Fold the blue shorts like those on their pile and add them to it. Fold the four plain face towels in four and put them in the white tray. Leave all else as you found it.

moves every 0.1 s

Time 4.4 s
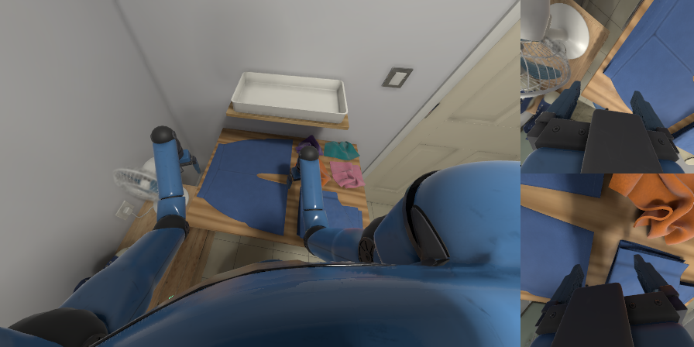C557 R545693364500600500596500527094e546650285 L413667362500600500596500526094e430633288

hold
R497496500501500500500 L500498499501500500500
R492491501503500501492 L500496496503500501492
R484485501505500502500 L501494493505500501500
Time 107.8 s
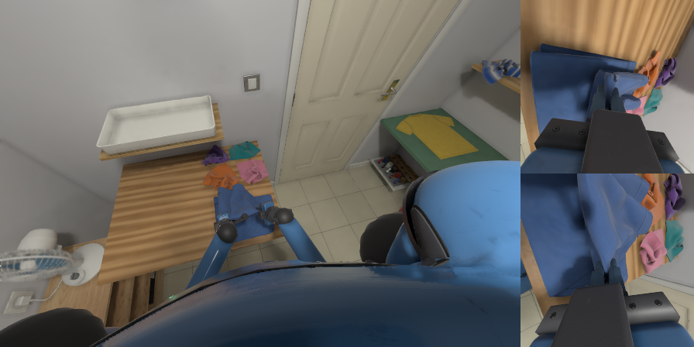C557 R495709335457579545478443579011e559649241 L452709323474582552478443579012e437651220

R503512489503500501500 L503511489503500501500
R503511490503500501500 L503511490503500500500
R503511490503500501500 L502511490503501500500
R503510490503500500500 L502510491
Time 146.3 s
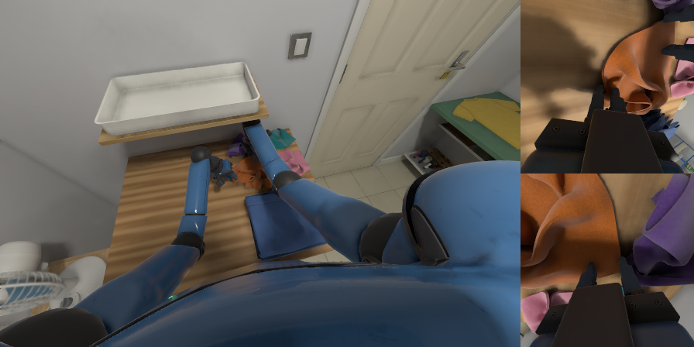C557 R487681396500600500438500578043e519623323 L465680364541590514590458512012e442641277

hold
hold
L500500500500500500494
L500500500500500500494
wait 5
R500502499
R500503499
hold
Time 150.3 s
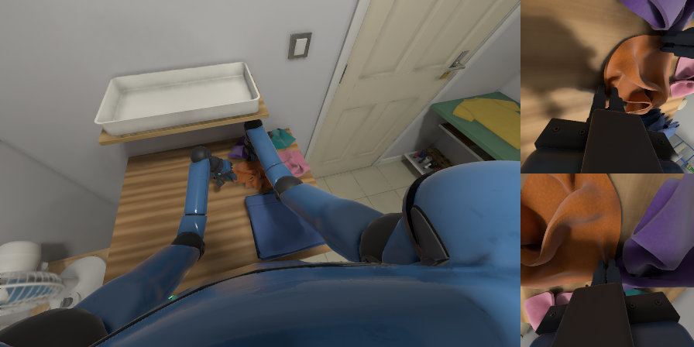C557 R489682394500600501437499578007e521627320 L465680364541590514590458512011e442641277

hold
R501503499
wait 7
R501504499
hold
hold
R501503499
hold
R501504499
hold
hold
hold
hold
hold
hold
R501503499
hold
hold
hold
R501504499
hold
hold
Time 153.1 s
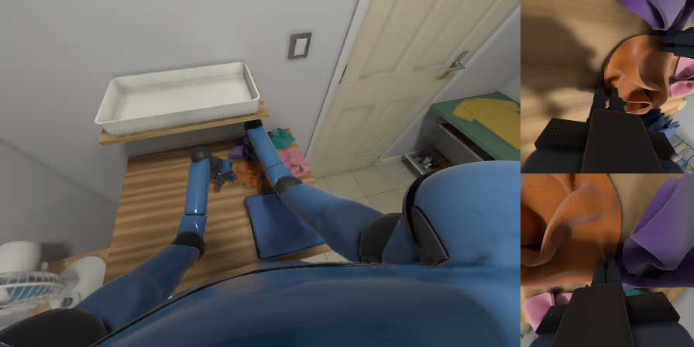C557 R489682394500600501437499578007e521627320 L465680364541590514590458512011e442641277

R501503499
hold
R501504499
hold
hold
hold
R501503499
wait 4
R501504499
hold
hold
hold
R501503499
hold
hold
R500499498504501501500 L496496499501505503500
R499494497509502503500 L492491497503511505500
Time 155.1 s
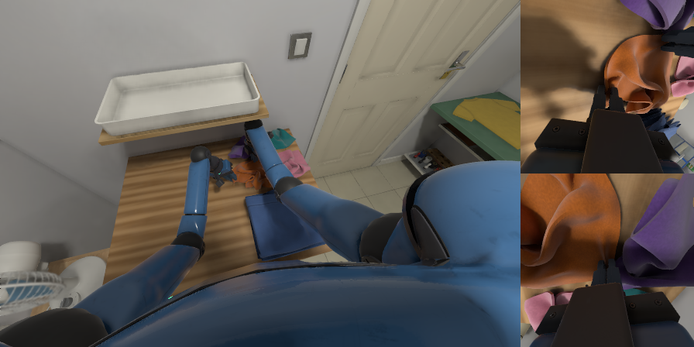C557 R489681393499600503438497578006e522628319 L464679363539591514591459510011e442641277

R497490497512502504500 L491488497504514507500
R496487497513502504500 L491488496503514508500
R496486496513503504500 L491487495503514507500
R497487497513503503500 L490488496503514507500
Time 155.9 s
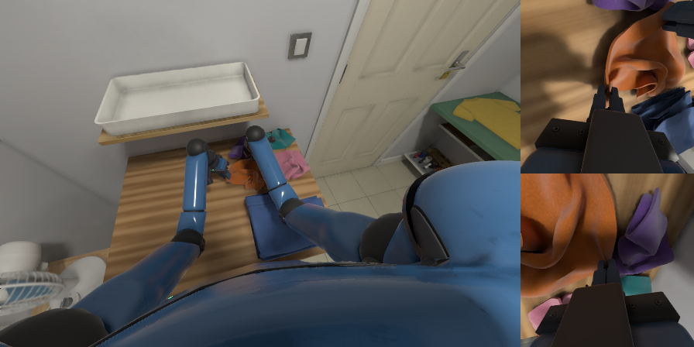C557 R487674391492595529443472577006e526639305 L458672361530595510594473480011e442640279

hold
hold
R499497499502500501497 L497497498502503503500
R499494499503501502500 L494495497504505505500
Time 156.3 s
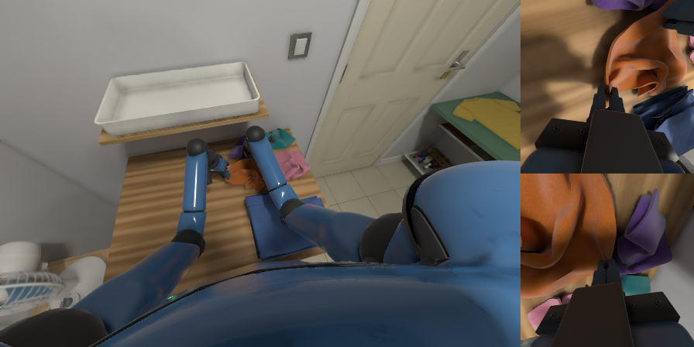C557 R487673391491595530444470577006e526639305 L458671361527596511594476477011e442640279

R498492497505502503500 L491492496505508507500
R497490496506503503500 L488489495506510509500
R496488496507504503500 L487488494507511510500
R496488495507504504500 L487489494507511510500
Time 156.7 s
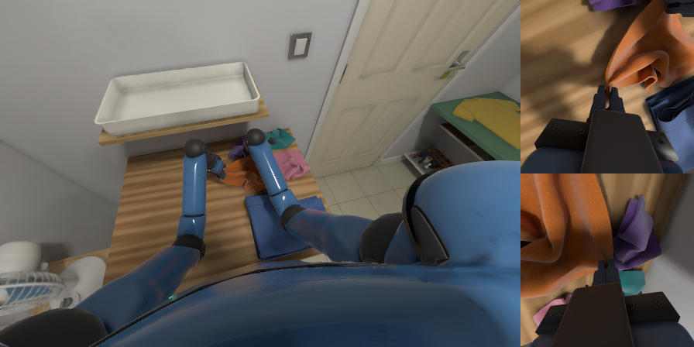C557 R485669390488591539449460576005e527642300 L452667358517597517592491461011e443642276

R496488493507503504500 L487489495507511510500
R496487493507503503500 L488488495507511509500
R496487493507503503500 L488487495507511509500
R496488492507503504500 L488488494507511510500
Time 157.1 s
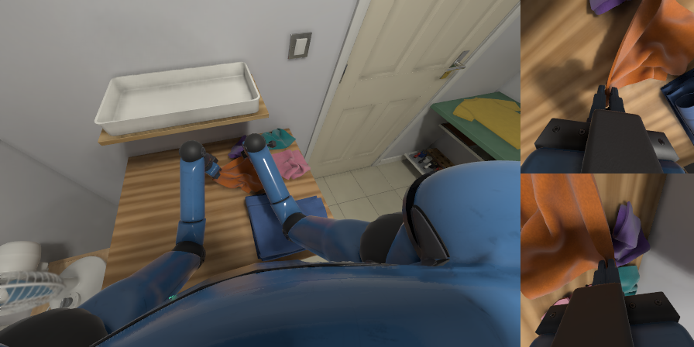C557 R483663386486586549455450574005e528644295 L447661356506596526584509446010e443644272

R496487492507504504500 L488488494507511510500
R496487491506504504500 L488487495507511510500
R496486491505503503500 L488487495507511510500
R495487490504503503500 L489487495506511509496
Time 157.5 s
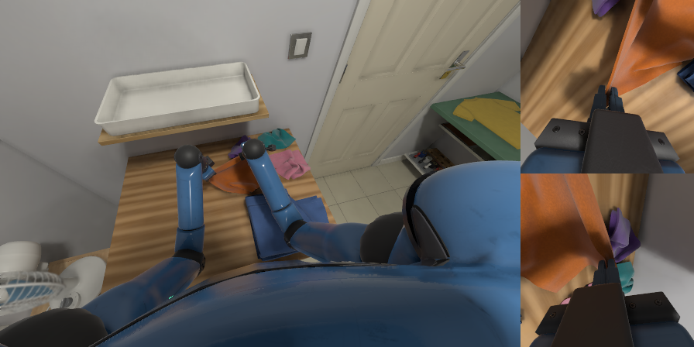C557 R482658383484581556461442572005e529647289 L442656354498594535572525435010e443646268

R496487489503503503500 L489488495505509509500
R496487488501503502500 L489488495505508509500
R496487487499503502500 L489487494505509508500
R496486486499503502500 L489487494504509508500
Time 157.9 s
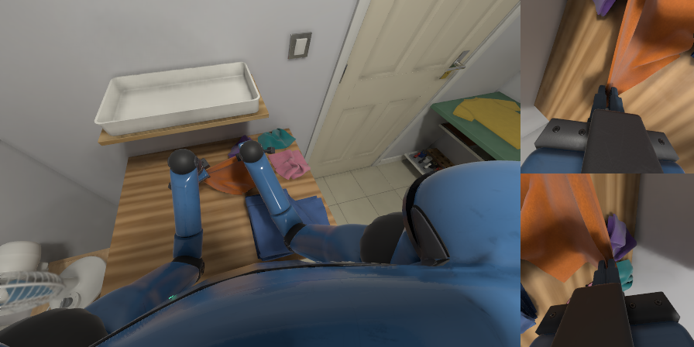C557 R480652377483579558467440573005e529647287 L437650351491590544556540428009e443647264

R495486484500503502500 L489487494504508509500
R495486483500504502500 L489487494505508509500
R495486483499504502500 L490487494505509508500
R496486482499503502500 L490486495504509508500
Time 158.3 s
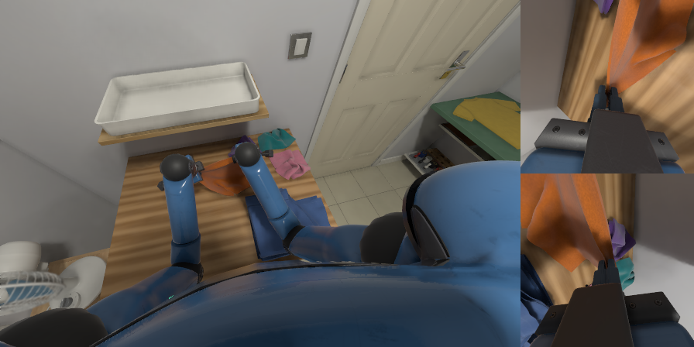C557 R477645369484579559473439574005e528647286 L433644349486585551540552424009e442648261

R495486482499503502500 L491487495504508508500
R495488483499503502500 L492489495504507507500
R496489486 L493490496503506506497
R497491488500502501500 L494491497503505505500
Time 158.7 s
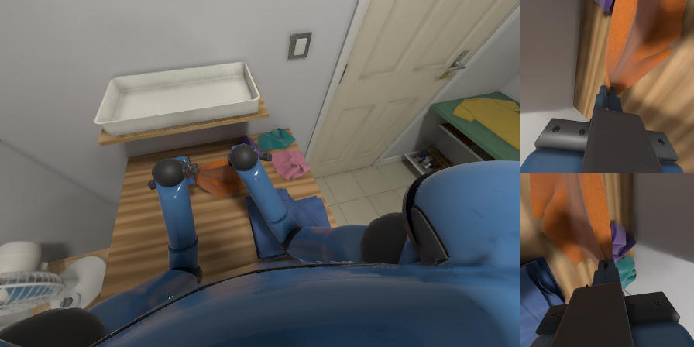C557 R476641363484579559476439576005e526647284 L430640347484581556528558424005e442649258

R498493491 L495493498502504504500
R499495493499501501500 L497496498502503503500
R499497496 L499498499
hold
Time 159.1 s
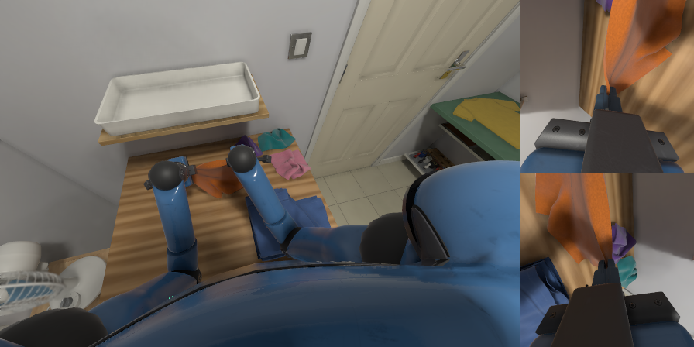C557 R475638360483579558478439577005e525647284 L428638346483579559522562424004e441650257

hold
hold
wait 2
R500498500 L500498500
R500493500e500494500 L500493500e500493500
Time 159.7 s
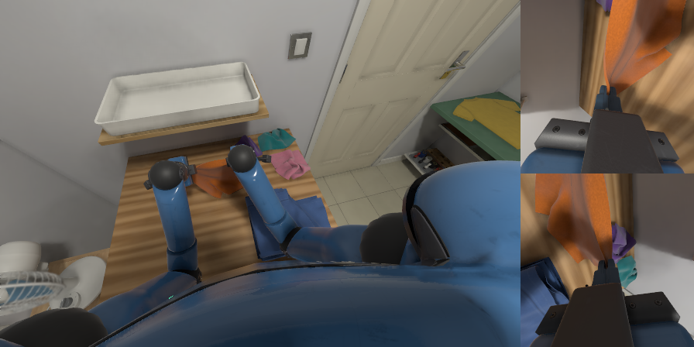C557 R475638360483580558478439577005e525647284 L428638346483579559522562424004e441650257

R500486500e501486499 L500486500e500485499
R500480500e500480499 L500479499e500480500
R500475499e498478501 L500475499e500478503
R500473499e498478502 L500473500e500478505
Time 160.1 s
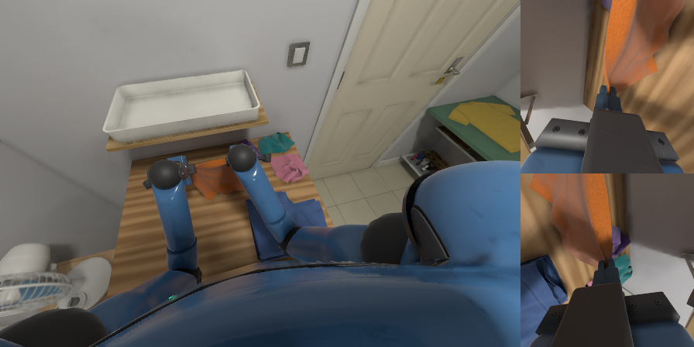C557 R475637360483579558478439576005e524648285 L428637346483579559522562424004e441650258

R500477500e499479501 L500477500e500479502
R500481501e501480499 L500481500e500480499
R501480500e501480499 L500480500e500480499
R501479499e500480499 L500479500e500480500
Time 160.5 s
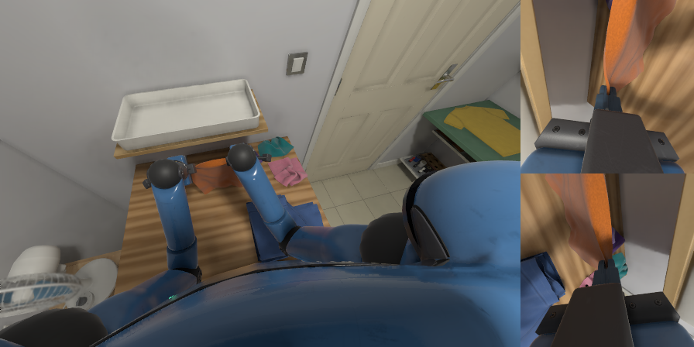C557 R475637360483579558478439576005e524648285 L428636346483579559522562424004e441650258

R500479500e500480500 L500479500e500480500
R500480500e500480499 L500480500e500480499
R500483500e502481498 L500483500e500480497
R500488500e504484496 L500488499e500484494
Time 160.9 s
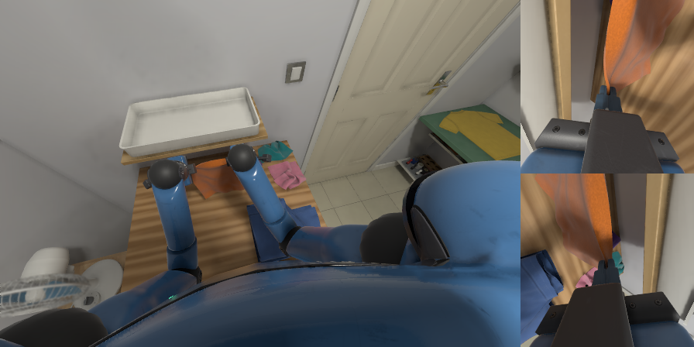C557 R475638360483580558478439577005e525648285 L428637346483579559522562424004e441650258

hold
hold
hold
hold
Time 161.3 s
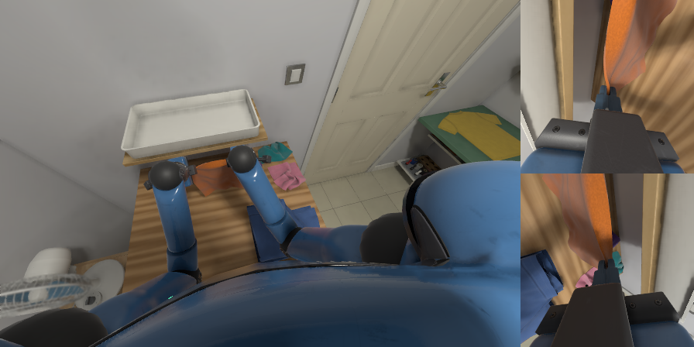C557 R475639360483579558478439576005e525647284 L428638346483579559522562424004e441650256

hold
L500499500
B497505500
B493513500
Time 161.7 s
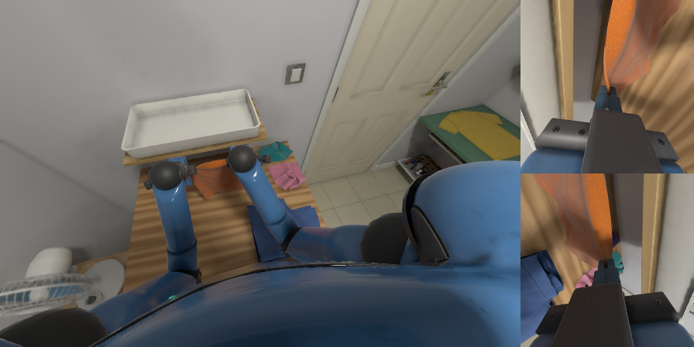C557 R475639359483580558479440577005e525647284 L428638346483579559522562424004e441649256

B487522501
B483529501
B479535501
B478538501
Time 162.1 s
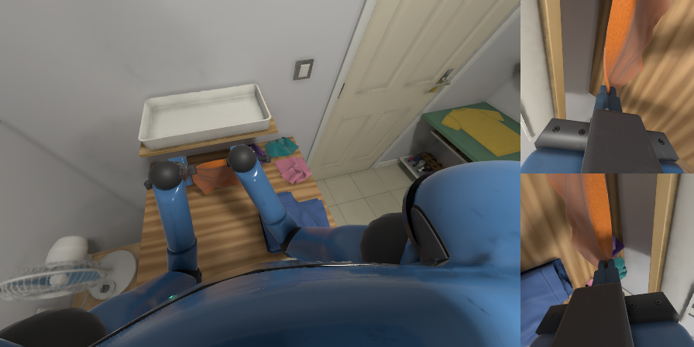C557 R475639360483580558478439577005e527647286 L428638346483579559522562424004e443649259

B477539501
B478537500
B480533500
B484528501
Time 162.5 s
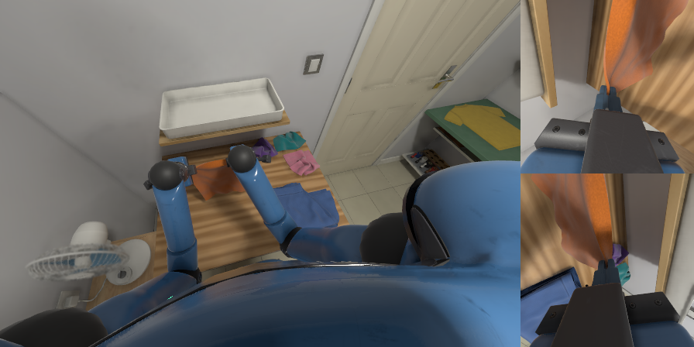C557 R475638360484579558478439576005e527647286 L428638346483579559522562424004e443650258

B488521501
B493512500
hold
hold
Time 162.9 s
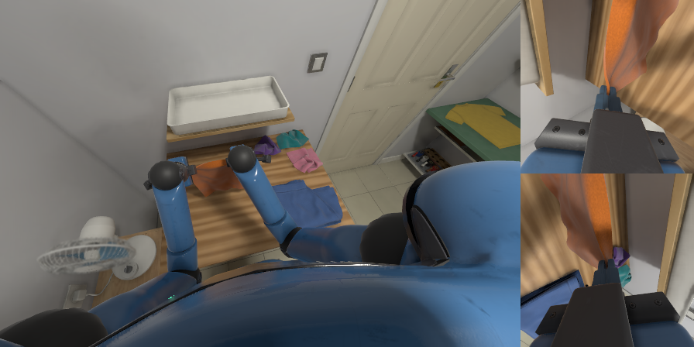C557 R475638360484579559478439576005e526647285 L428638347483579560522562424004e442650257

hold
hold
hold
hold
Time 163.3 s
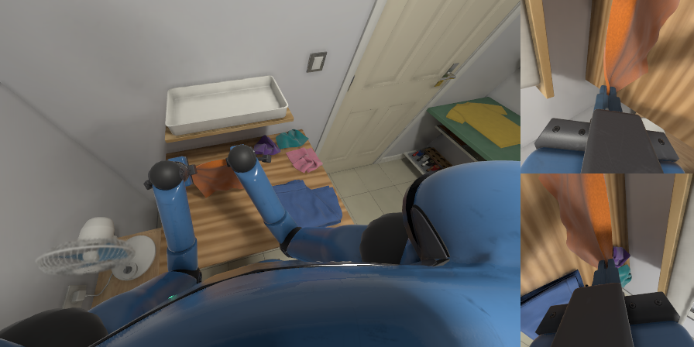C557 R475639360483580558478439577005e525647284 L428638346483579559522562424004e441649257

hold
hold
L501500501
hold
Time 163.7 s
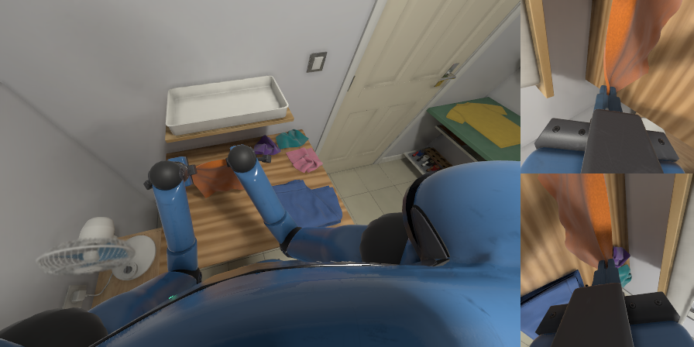C557 R475639360483580558478439577005e525647284 L428638346483579559522562424004e441650257

hold
hold
hold
hold
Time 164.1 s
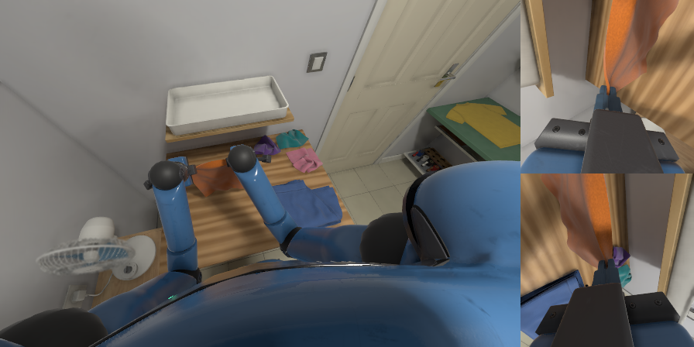C557 R475638360483579558478439576005e525647284 L428638346483579559522562424004e442650257

hold
R501500497 L501500497
R502500494499500500500 L501500494499500500500
R503501492 L501501491
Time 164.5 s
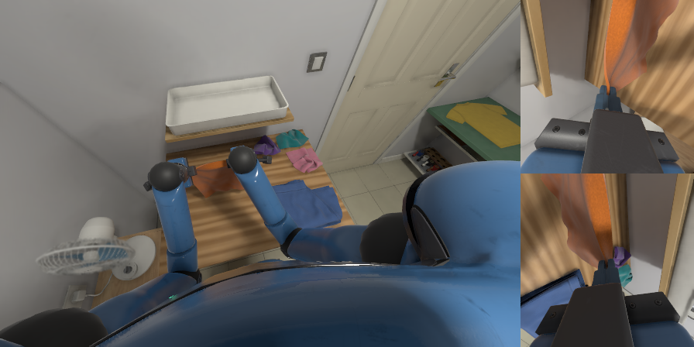C557 R475639358483580558478440577005e525647283 L428638345483579559522561424004e441650256

R504502490499500499500 L502502490499500500500
R505503488498501499500 L502503488498500500500
R506503486497501500500 L502504486497500499500
R506505485497500499500 L503506484497500499500
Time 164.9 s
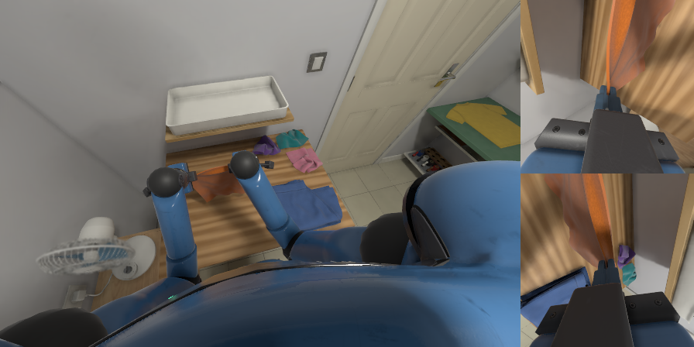C557 R478640352484582555478442579005e527648281 L430640339484581556522558422004e442651252

R506507484497500499500 L502507483497500500500
R507509483497501499500 L502510482496500500500
R507510483497501499500 L502511482496500499500
R507512484496501498500 L502512483496500499500
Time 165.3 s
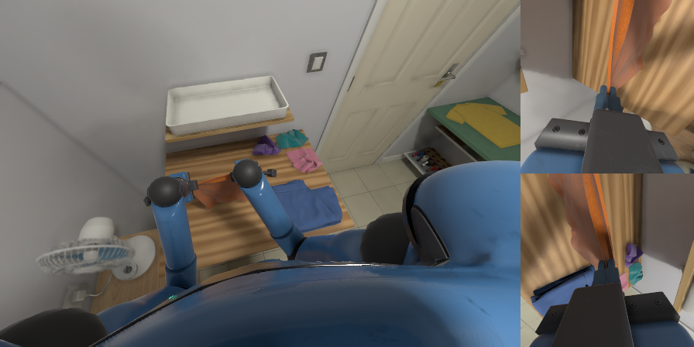C557 R480644345485584552477446581004e531650277 L431644332486584552523554419004e442652246

R507514485496501498500 L502514484496500500500
R506515487496501498500 L501516486495500500500
R506516488496501498500 L501517487494499499500
R506519490495501498500 L501518489494499499500
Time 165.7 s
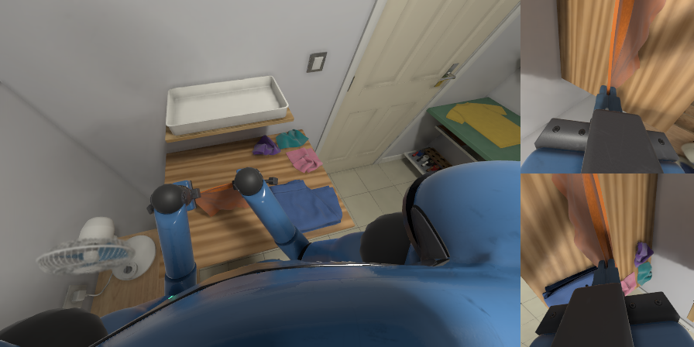C557 R482651339487588547477452584004e535651272 L433651326488588546523548415004e443652240

R504520492494501498500 L500520491494500500500
R503519497494501498500 L498520497495500500500
R502518504496501498500 L497518503496499499500
R500517510497500498500 L495516508496499499500
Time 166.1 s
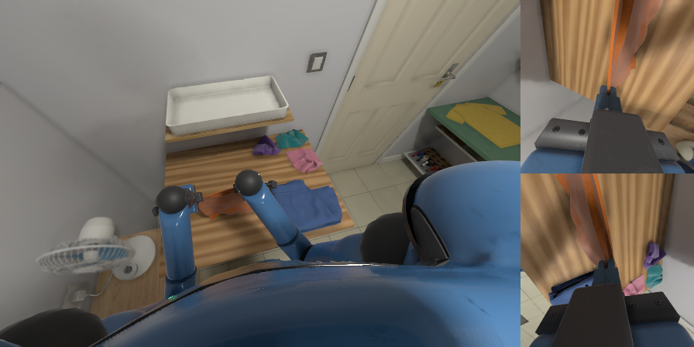C557 R482659339488591540476458588004e537652271 L433659326490591541524542412004e443653237

R498516514497500498500 L494515513496499500500
R498515517496501499500 L493515517496499501500
R498514519496501499500 L493514518496500500500
R497514520497501498500 L493514518496500500500
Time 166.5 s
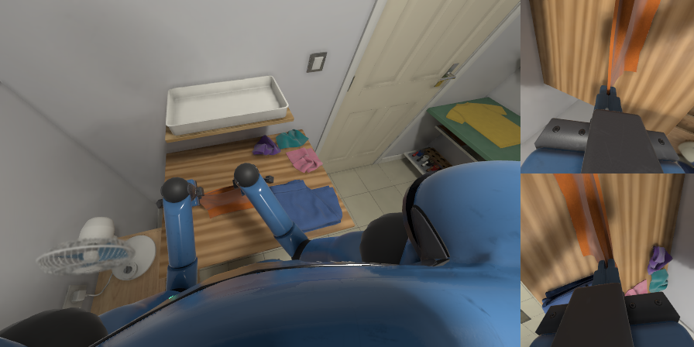C557 R480666346489593535476464590004e534651275 L431666333491593535524536410004e442652243

R497514519497500498500 L493514517497499500500
R498514517497500498500 L493514516497499500500
R499514516 L494514515
R498514516498501499500 L494514515498500500500
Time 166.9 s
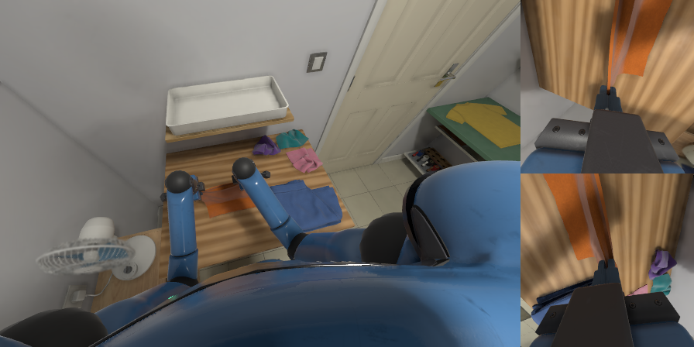C557 R478672353491595531475467591004e531650279 L429672340492594532525533409004e441651249

R498515516498501499500 L493514514497500500500
R498514516498501499500 L493514515497499500500
R498514516498500498500 L494514515
R499514516498500498500 L494514515498499501500
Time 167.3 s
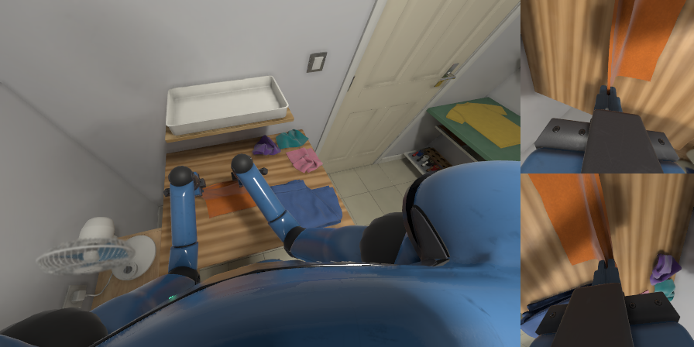C557 R476678360492596528474471592004e529648284 L427679347493596529525529408004e440650255

R499514516498501499500 L494514514497500500500
R498514516498501499500 L493513514497500500500
R498514516498500499500 L493513515
R499514516499500499500 L494514515499499501500
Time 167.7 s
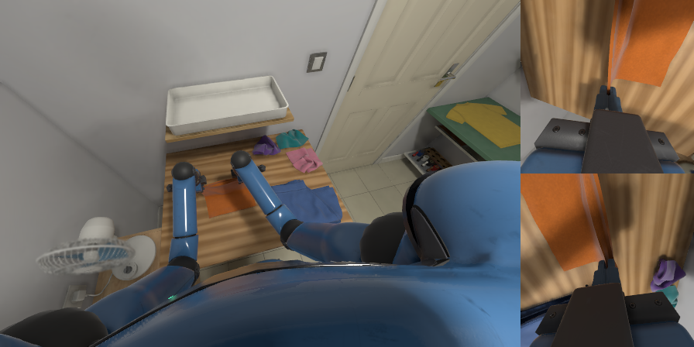C557 R474685366492597525474474593004e526646289 L426685353494596525525526407004e439648261

R499514515499501499500 L494513515499499501500
R499513514 L494512513
R499511514500500499500 L494511512499500500500
R499510512500500499500 L494510510
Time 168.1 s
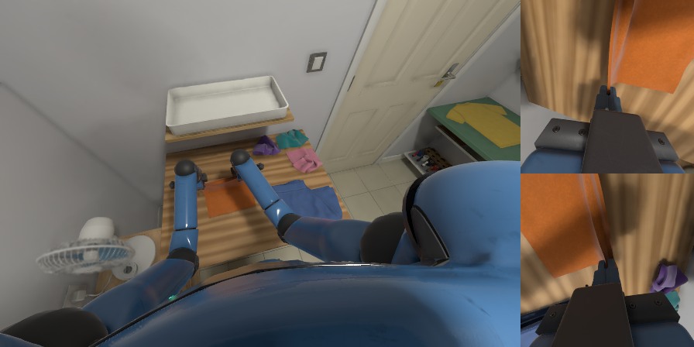C557 R472690372493597524474475593004e524644293 L424690359494597524525525407004e438646266

R500509510 L495508509
R501507509 L496507507
R501505508 L496506506
R501505507 L496504505
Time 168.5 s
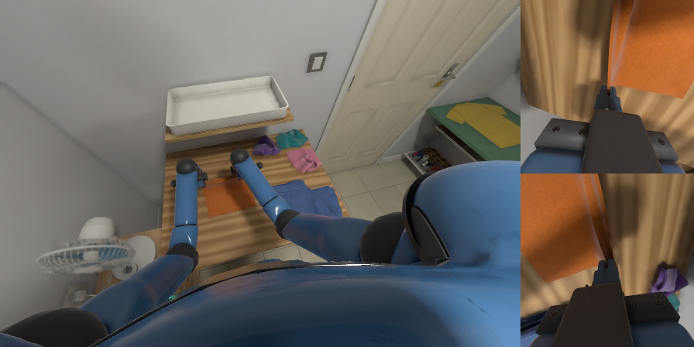C557 R472693376493597524474475593004e522642296 L423693362494597524525525407004e438645269

R501504505 L496503504
R502502503
L497501500499500501500
hold
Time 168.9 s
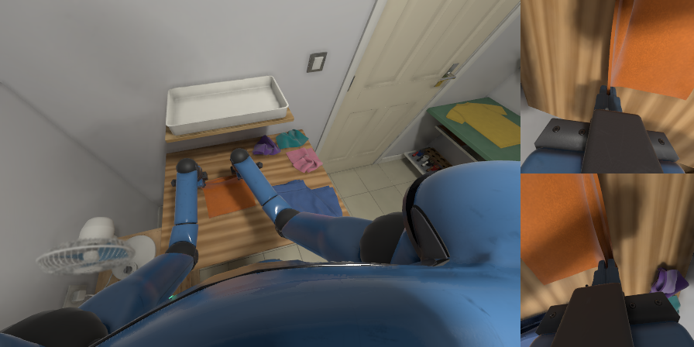C557 R471694376492597524474475593004e522642297 L423694363494597524525524406004e438644270

hold
R503497501500500499500 L499497499500499501500
R504494502501499499500 L501494499501498501500
R506492502502499499500 L504492499501498501500
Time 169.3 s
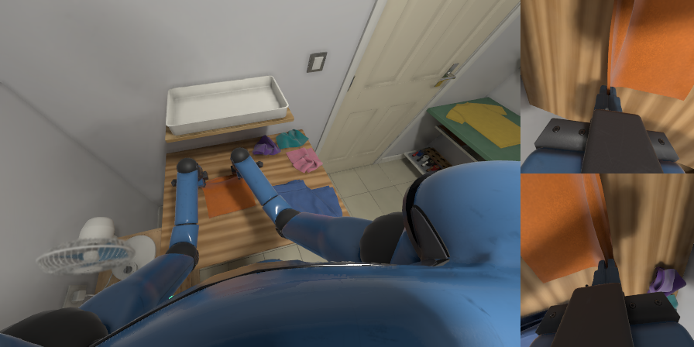C557 R472692377492597525473474593004e522642297 L424692363494597525526526407004e438645270

R507491501502498500500 L506491498502498501500
R506490501503498500500 L507490497503497502500
R506491500504498500500 L507491496503497502500
R505494499505498501500 L506494494504497502500
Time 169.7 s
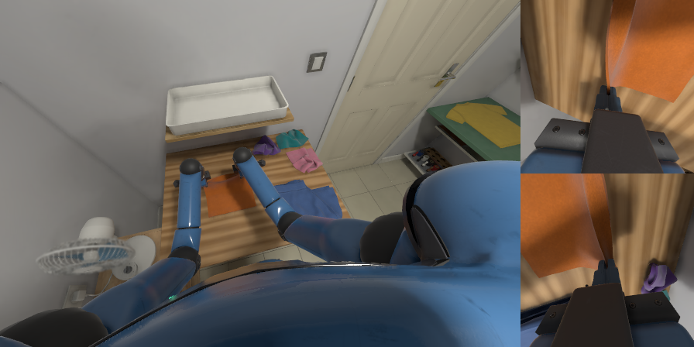C557 R474689377491595528471470591004e524643295 L427689362491595528529530409004e439646267

R504498496506498502500 L505498491505498502500
R504501492507499502500 L504500489506499502500
R504502488507500502500 L504501487507499502500
R505502485507500502500 L504503486507500502500
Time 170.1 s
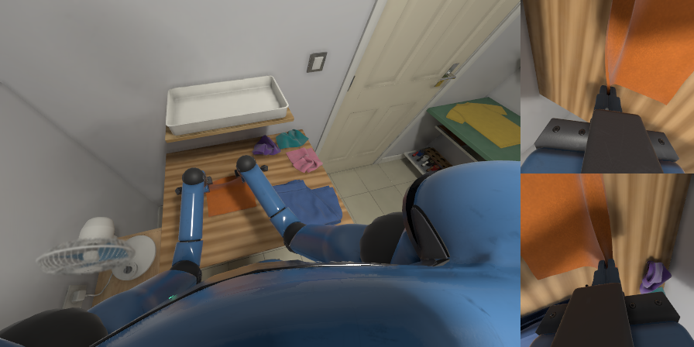C557 R476689373487592538471460587004e529647287 L429689357487592538529540413004e441649258

R505503484507500502500 L504504485507500502500
R505505484507500502500 L504505485507500502500
R505505485507500502500 L504505486507500503500
R504505487506500502500 L503505488507500503500
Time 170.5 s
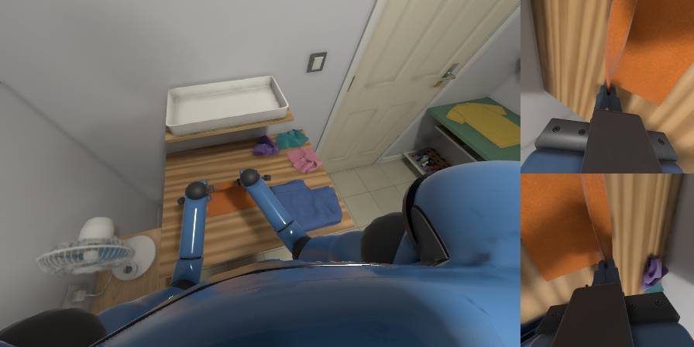C557 R478691366484587547472450582004e535651277 L431691351484587547527550418004e442652246

R504506489506500502500 L503506489507500502500
R504507490507500502500 L504507489506500502500
R504509490507500502500 L503508490506500502500
R504509490507500502500 L503509490507500502500
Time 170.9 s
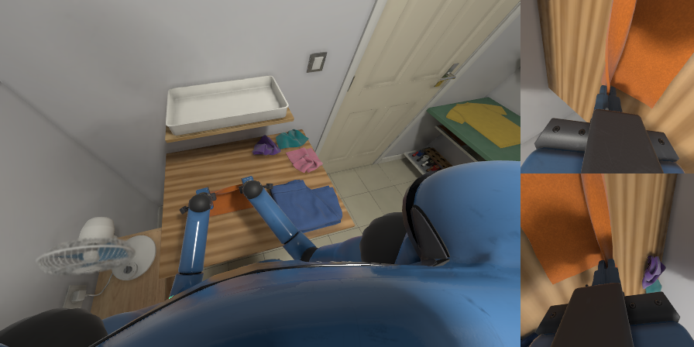C557 R480694361481581555474441577004e541652269 L433694346482582555526558423004e443653235

R503510490507500502500 L503510490507499503500
R503510490507500502500 L503510489507500503500
R504510490507500502500 L503510489507500502500
R504510490507500502500 L503510489507500502500
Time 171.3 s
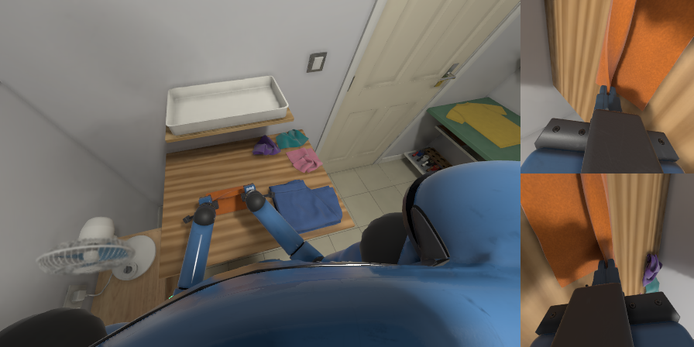C557 R481699357478574563476433570004e547653262 L434699341479574563524567429004e442652226

R504510489506500502500 L503511489507500502500
R504510488506500502500 L504511488507500502500
R504510488506500502500 L504510487506500502500
R504509488506500502500 L503509488505500502500
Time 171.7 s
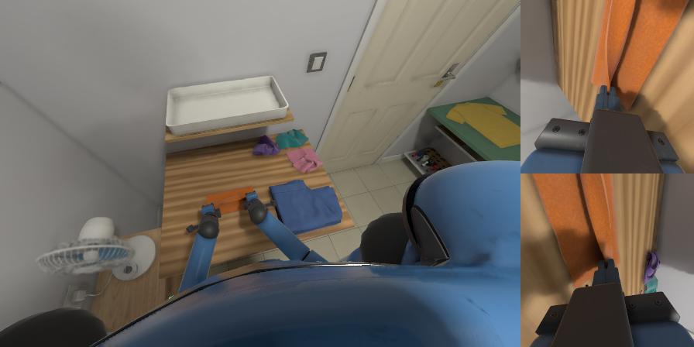C557 R483703352476568570478426564004e553652256 L436703336477567570521574436004e441651218

R504508489505500502500 L503508490505500502500
R503507491504500501500 L503507491505500502500
R503506493504500501500 L503506492504500501500
R502504495503500501500 L501505493502500501500
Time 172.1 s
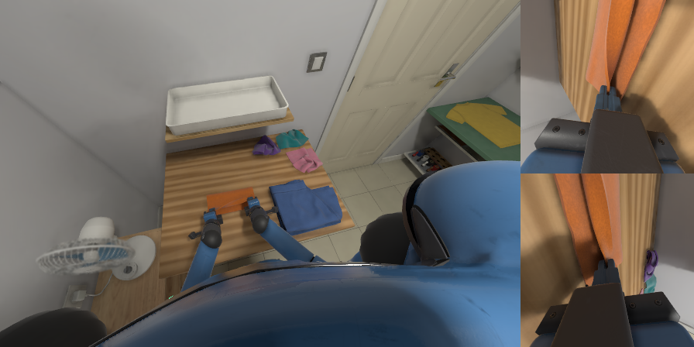C557 R484706348475563574480422559004e557652253 L437706332475563574520578441004e440650213

R502503496 L500503496502500501500
R501502498501501500500 L500502498
hold
hold
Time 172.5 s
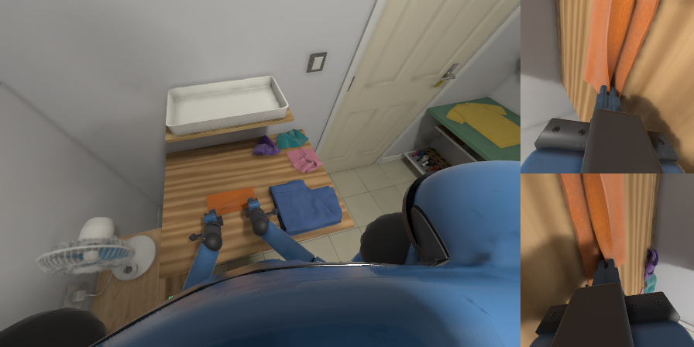C557 R484707347475562575480421559004e557651253 L437707332475561575519579442004e439650212

hold
R501498500500500500510 L500498500500499500510
R501496500500500500518 L500496500500499500518
R501496500 L500496500
R500497500 L499497500
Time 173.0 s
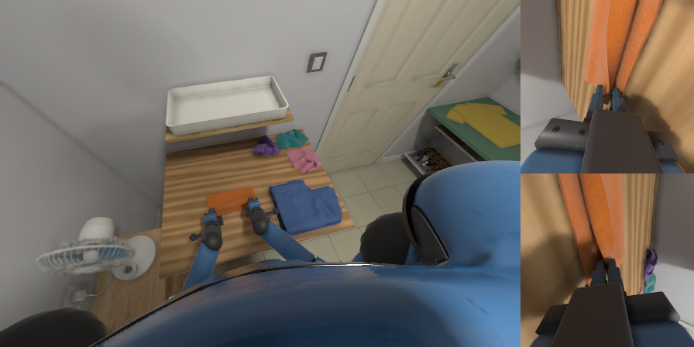C557 R484706347475562574480422559016e558651252 L437706332474561575520579442022e439650212

R500498500 L500498500
L500499499
R500499499 L500499498
R500498498 L501498498
